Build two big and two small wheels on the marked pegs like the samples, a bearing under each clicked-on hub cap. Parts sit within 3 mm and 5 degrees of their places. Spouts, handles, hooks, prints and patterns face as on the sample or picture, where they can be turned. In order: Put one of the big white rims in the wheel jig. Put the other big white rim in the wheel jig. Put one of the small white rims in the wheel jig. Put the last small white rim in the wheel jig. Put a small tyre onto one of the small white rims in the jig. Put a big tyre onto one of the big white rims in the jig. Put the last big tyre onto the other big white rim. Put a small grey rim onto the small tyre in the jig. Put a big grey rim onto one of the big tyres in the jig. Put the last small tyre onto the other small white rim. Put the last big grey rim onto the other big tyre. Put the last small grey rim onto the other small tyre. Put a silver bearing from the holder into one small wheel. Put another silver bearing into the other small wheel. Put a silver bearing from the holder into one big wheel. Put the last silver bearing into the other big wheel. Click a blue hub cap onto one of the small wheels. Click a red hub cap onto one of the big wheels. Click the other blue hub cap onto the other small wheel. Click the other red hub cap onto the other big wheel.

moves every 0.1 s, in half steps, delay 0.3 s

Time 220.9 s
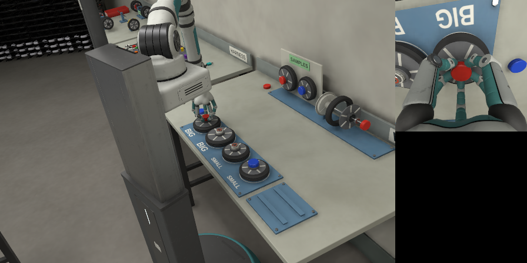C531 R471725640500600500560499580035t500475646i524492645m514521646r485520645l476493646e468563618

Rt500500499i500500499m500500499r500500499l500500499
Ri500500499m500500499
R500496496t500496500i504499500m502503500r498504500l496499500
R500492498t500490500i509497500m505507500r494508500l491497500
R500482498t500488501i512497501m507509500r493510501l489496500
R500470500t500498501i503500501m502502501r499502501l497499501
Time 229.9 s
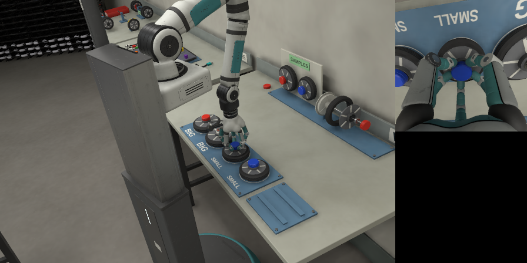C531 R502725571500600500560500580040t500473645i527491645m517523646r483522646l475492645e521564584

R500492498t500489501i510497500m506508500r494509500l489497500
R498482498t500488502i511496501m506509501r494509501l489496501
R500472500t500496501i504498502m502503501r499503501l496498501
R506458506r501500501
R516448516500498500500t500503500i497501501l502500501
R537456537500494500500m499499500
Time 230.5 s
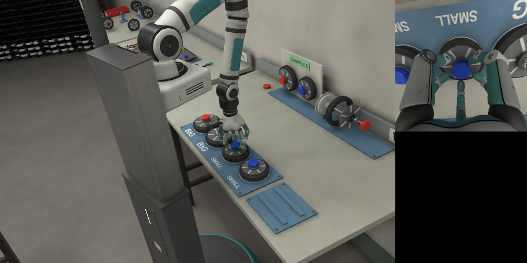C531 R502722571500600500560500580059t500462646i536489645m522530646r478530646l465489645e520561584

R556472556500494500500
R566484568500494500500
R568492570500494502500
R568496572500494500500
R568498570500494500500
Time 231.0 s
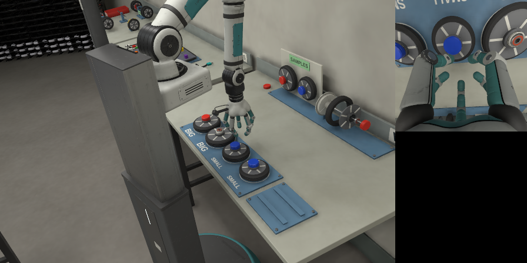C531 R512712581501600500557500582055t500465646i534489647m521529646r479529647l466489647e514548583

R566498568500494500500
R566498570502494500500
R566500570502494500500
R568500570500494498500
R568504568500494498500
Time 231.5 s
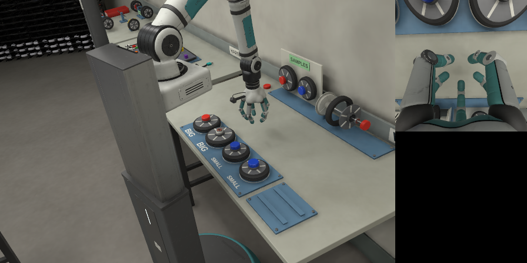C531 R531711601500600499552501585055t500465646i533489647m521529646r479529647l466489647e512549586

R568508568502494500500
R566518568502494500500
R562528566500494500500
R552540554500494498500
R541550543502494498500
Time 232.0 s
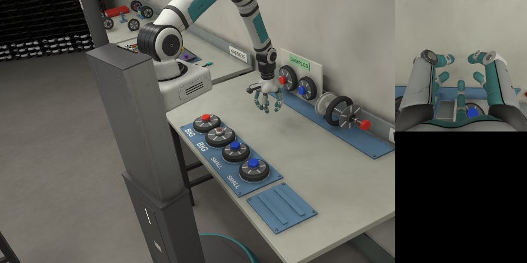C531 R550713622500600500547500588055t500465646i533489647m521529646r479529647l466489647e514558590

R527552527
R514546512502498500500
R504532502
R500520498
R500510498
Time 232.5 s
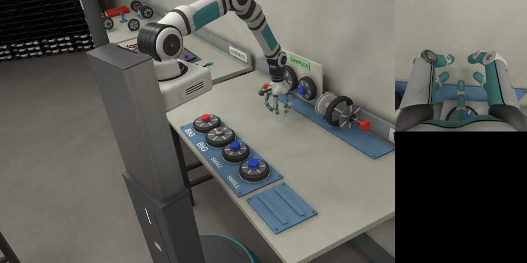C531 R561726634500600499543501590055t500465646i533489647m521529646r479529647l466489647e518578594

hold
hold
hold
B501502500
B504509500
B509519500
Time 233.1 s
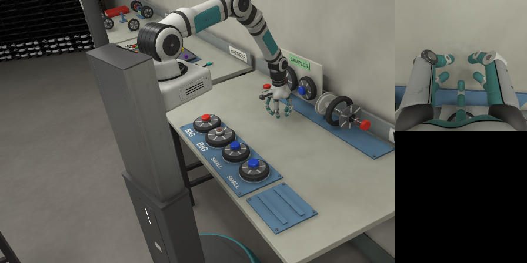C531 R562730635500600500542500591055t500465646i533489647m521529646r479529647l466489647e518584595

R498500502 B514529500
B518537500
B521545500
B524551500
B526555500
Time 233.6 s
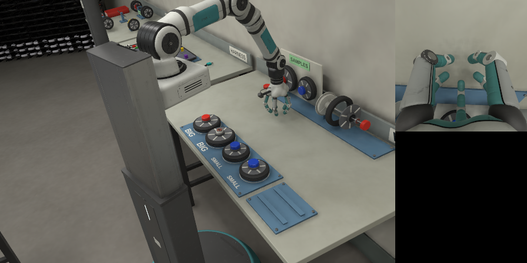C531 R560730642500600500543500590055t500465646i533489647m521529646r479529647l466489647e516584603

B527557500
B528559499
B528559499
B527556500
B525552500
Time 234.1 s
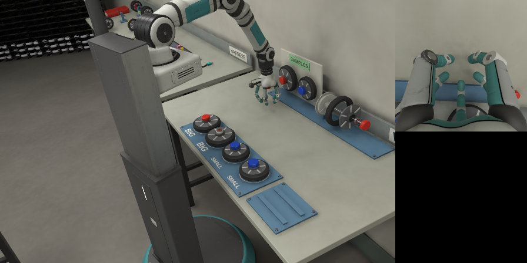C531 R553730673500600500542500591055t500465646i533489647m521529646r479529647l466489647e509584633

B522547500
B519540500
B515532500
B511523500
B506513500
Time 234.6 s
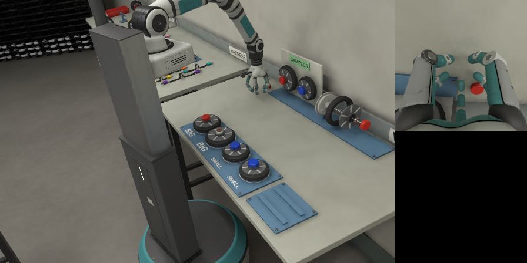C531 R545731706500600500543500590055t500465646i533489647m521529646r479529647l466489647e502584666

hold
hold
hold
hold
hold
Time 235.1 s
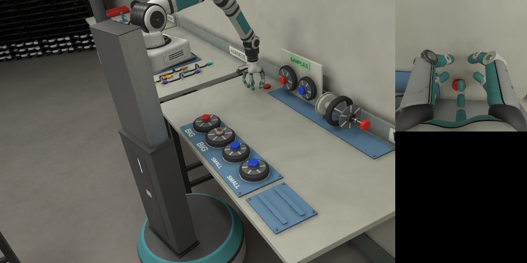C531 R542730718500600500543500590055t500465646i533489647m521529646r479529647l466489647e499584678

hold
hold
hold
R508490500
R516482506
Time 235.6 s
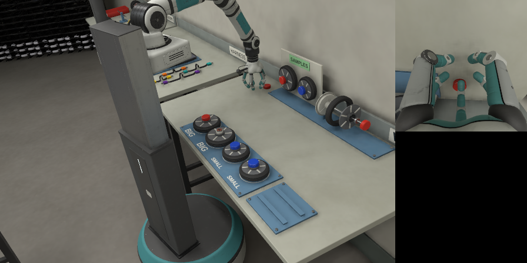C531 R542730718500600500543500590055t500465646i533489647m521529646r479529647l466489647e499584678

R530484513
R541490517
R547494519
R547496519
R545500517
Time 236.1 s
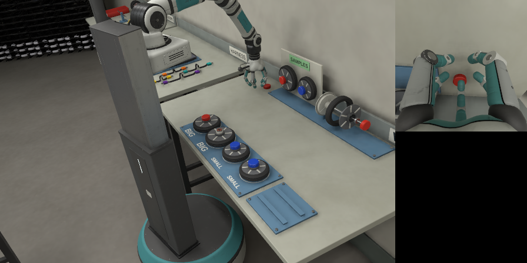C531 R546728719500600500543500590055t500465646i533489647m521529646r479529647l466489647e499585677

R538504515
R524510509
R510512504
R502508500
R500502498
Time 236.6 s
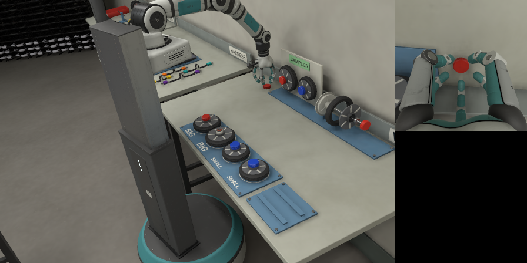C531 R558728725499600500543500590055t500465646i533489647m521529646r479529647l466489647e501597675

hold
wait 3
R498498498
hold
hold
hold
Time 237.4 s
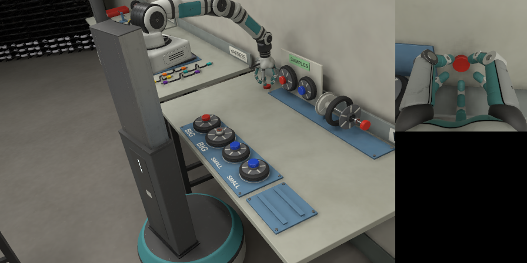C531 R560730726500600500543500590055t500465646i533489647m521529646r479529647l466489647e501601675

R498506496
R498516496
R498522496
R500522498t500501500i498500500m499499500r501498500l502501500
R500518498t500505500i495502500m497496500r503496500l505502500
R500512498t500508500i492503500m495493500r505493500l508503500
R498506498t500510500i490503500m494491500r506491500l510503500
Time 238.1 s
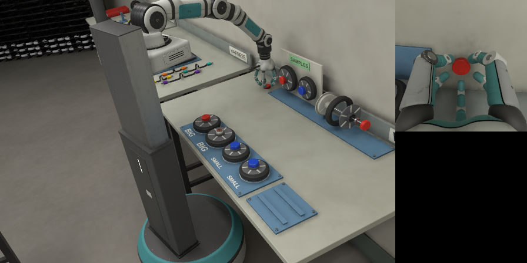C531 R560734726500600500543500590055t500465646i533489647m521529646r479529647l466489647e500605675

Rt500510500i490503500m493491500r507491500l510503500
Rt500506497i490503495m494492495r506491495l510503495
R500498496t500515491i477507486m486482487r514480486l523508486
Rt500524484i466511474m480472475r521470474l534512474
R500496496t500525485i466511475l534512475
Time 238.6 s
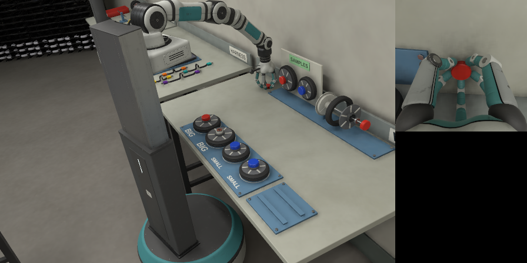C531 R560737726500600500543500590039t500473647i526492648m516522647r484522648l474491648e499610674

R498488496t500524486i467511477m481473478
R498476494t500523486l533513476
R492460488
R485448476
R475442457
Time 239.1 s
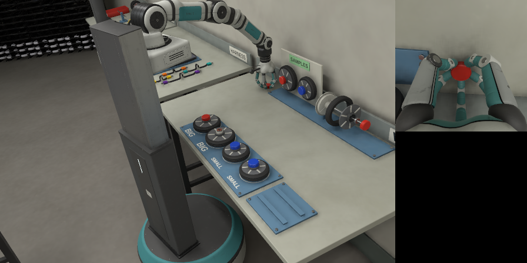C531 R560736726500600500543500590035t500475645i524491645m514521645r485521646l476491646e500608674

R464444439
R456454425
R449466416i468513478m482472479l532514477
R447478412
R447484412
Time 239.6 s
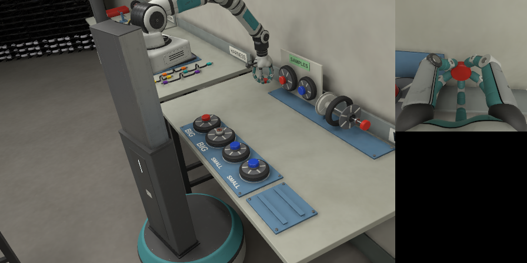C531 R554723717500600500543499590035t500475645i524491645m514521645r485521646l476491646e502584674

R445488412
R445492412
R447496412
R447498412r519470476
R447498412
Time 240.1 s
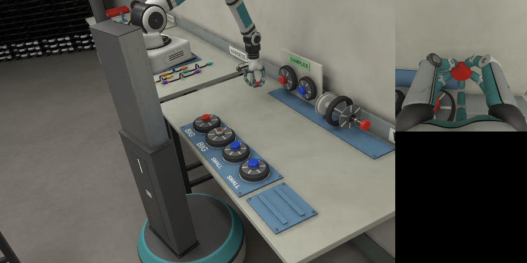C531 R540717694500600501543499590035t500475645i524491645m515521645r485522646l476492646e502564667

R445498412
R445498412i469513478m483471479
R445500412
R447500412
R447500412
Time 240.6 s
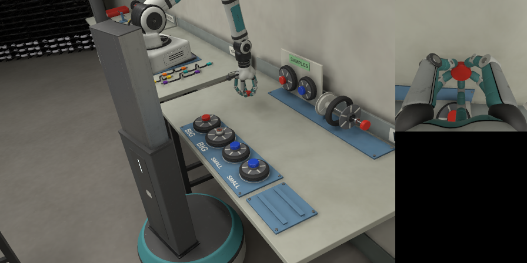C531 R526717669500600500543500590035t500475645i524491645m515521645r485521646l476492646e504555657

R445498412
R445498412
R447500412
R447500414i469514478m483471478r519469475l532514476
R445500414
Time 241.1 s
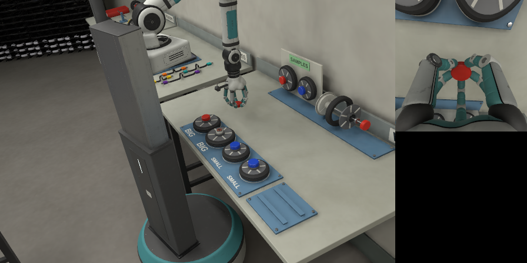C531 R511717645500600500543500591035t500475645i524491645m515521645r485521646l476492646e509553644

R445502414
R449502418
R454502425
R462502439
R471504455i467510478m482472478l532515477
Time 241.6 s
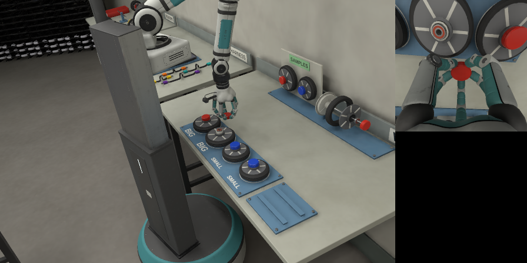C531 R496717621500600501543500590035t500475645i525493645m515521645r485521646l476492646e514555621

R479508473
R490510486
R498506494
R498504500
hold
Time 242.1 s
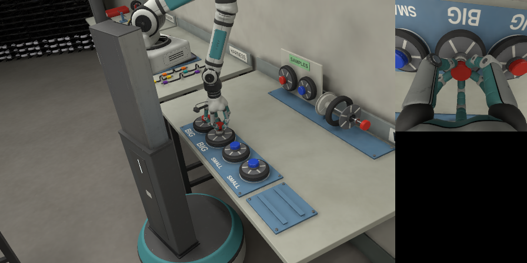C531 R487719606500600501543500590035t500475645i525494645m515521645r485521646l476492646e513558599

Ri467509478r518469475
R500498500
hold
hold
hold
hold
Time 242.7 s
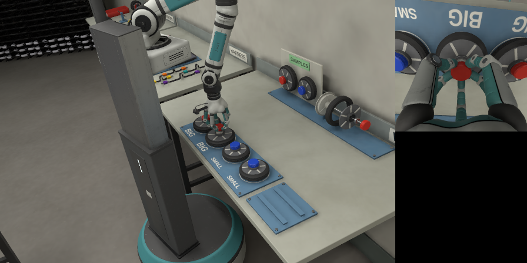C531 R487720605500600500543500590035t500475645i525493645m516520645r485521646l476492646e514560598

R498500502
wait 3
R498508500i467508478m481473478
R498518498
R498520498
R498516500
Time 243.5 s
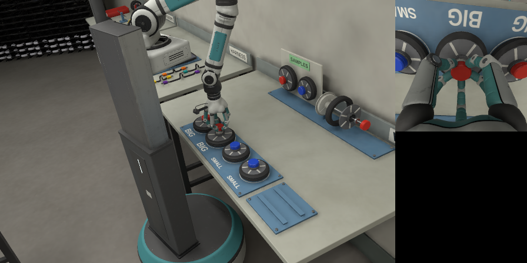C531 R487720605500600500543500590035t500475645i525493645m516520645r485521646l476492646e514560599

R498514500
R498516500
R500518500
R500526500i467510477m480474478r520472477l533511477
R498526500
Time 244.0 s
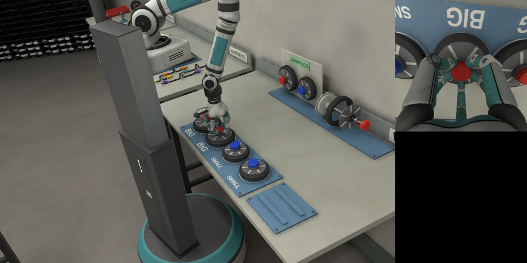C531 R486725605500600500543500590035t500475645i525493645m515520645r485521645l476492646e516565598

R500528498
R500528500
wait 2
R500512500t500512494i482505491m489486492r511484491l518506491
R500498500t500501500i499500500m500499500r500499500l501500500
R498498500t500499500i499500500m500499500r499500500l499500500
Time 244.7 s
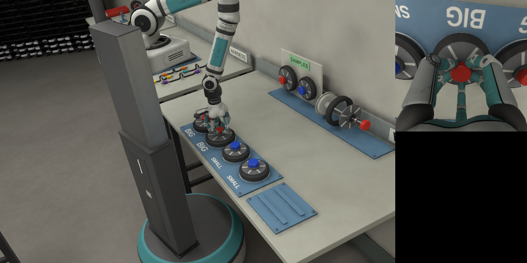C531 R486726605500600500543500591035t500475644i525494644m515520643r486522645l476492645e516566598

R498500500i500500499m500500499
Rt500500499i500500499r500500499
Rt500499499m500500499l500500499
R498496500t500495500i504499500m502503500r498504500l496498500
R498492500t500489501i510496501m506509501r494508501l489496501
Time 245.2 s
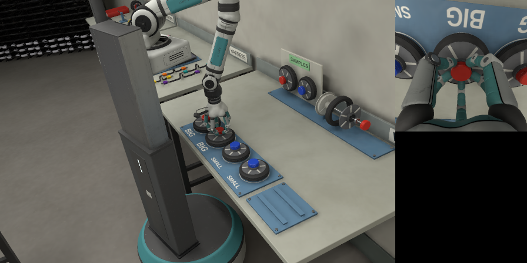C531 R487725605500600500543500590040t500473645i527492645m517522644r484523645l474491645e516565598

R500484500t500490502i510496501m507510502r493509501l489496501
R500472500t500496501i504498501m503505502r497503501l496499501
R500456500t500497501i503498501m503504502r497502501l497499501
R502444498t500495501i505498501m503505501r496503501l495499501
R506438498t500491500i509497500m505508500r494507500l492498500
R510434498t500491500i509497500m505507500r495507500l491498500
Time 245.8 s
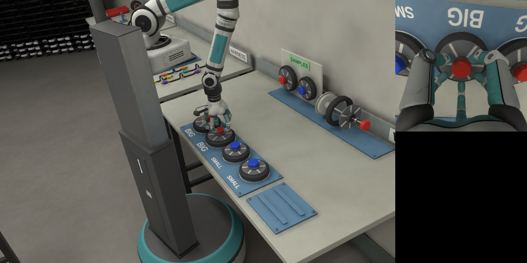C531 R487722605500600500543500590060t500462646i536489646m523531646r478531646l464488646e514561598

R520434497500498500500m503504500
R530438499l497499500
R540454507
R549470517
R543484527
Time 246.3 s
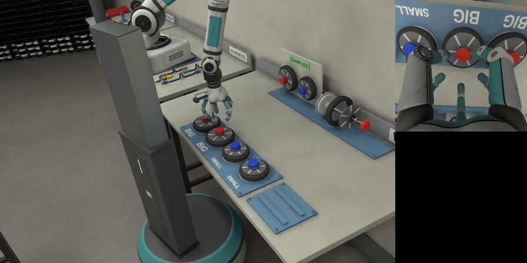C531 R490704605500600500542500591078t500453646i545486646m528538647r473538647l456486647e504541601

R533494533
R521500525
R510500516
R502500506
hold
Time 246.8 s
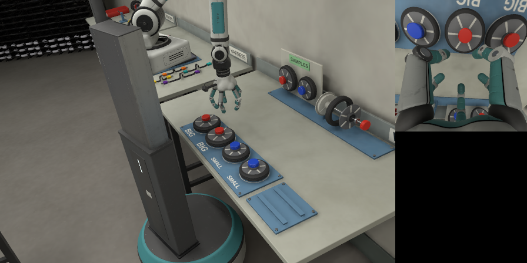C531 R501697610500600500542500591079t500452646i546485646m528539647r472538647l455486647e499532610

hold
hold
hold
hold
hold
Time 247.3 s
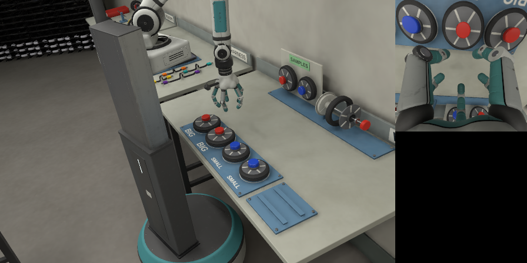C531 R502697612500600500542500591079t500452646i546485646m528539647r472538647l455486647e500533613

hold
hold
hold
hold
hold
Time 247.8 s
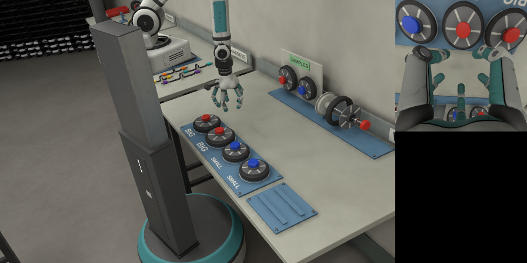C531 R502697612500600500542500591079t500452646i546485646m528539647r472538647l455486647e500533612

hold
hold
hold
hold
hold
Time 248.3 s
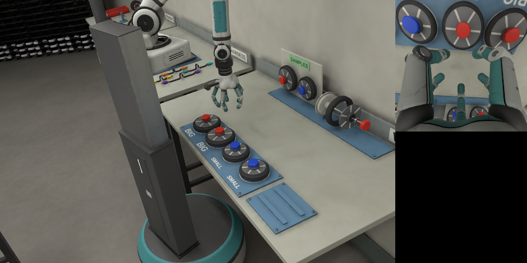C531 R502697612500600500542500591079t500452646i546485646m528539647r472538647l455486647e500533612

done
